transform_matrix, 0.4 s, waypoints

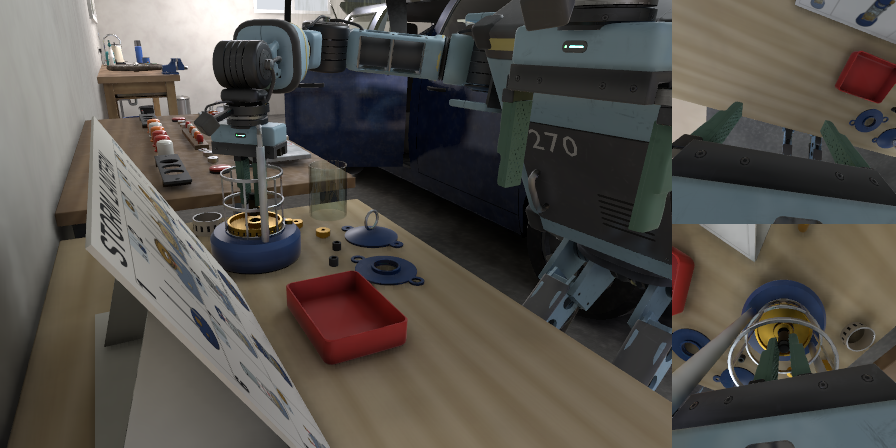R 575 -253 107, 0 0 -100, 66 -75 0, 16. L 476 242 238, 0 0 -100, 0 -100 0, 110. Base. Camera 810 469 349, -44 -82 -36, -88 48 0
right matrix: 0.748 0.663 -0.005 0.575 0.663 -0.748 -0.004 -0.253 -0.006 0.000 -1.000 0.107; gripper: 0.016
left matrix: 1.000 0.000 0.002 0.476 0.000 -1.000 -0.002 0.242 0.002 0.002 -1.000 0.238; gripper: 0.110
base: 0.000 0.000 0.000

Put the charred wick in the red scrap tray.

right matrix: 0.748 0.664 -0.003 0.574 0.664 -0.748 -0.004 -0.240 -0.004 0.001 -1.000 0.252; gripper: 0.000
